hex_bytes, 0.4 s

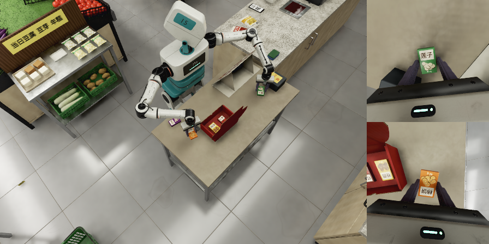R -58 1550 753, 0 100 0, -91 -1 -42, 54. L 521 1642 1171, 0 100 1, -98 0 18, 62. Base. Camera 1664, -7 88 48, 100 8 0

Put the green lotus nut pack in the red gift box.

8323157747F080B608B0480380186180780A804AF8800800800
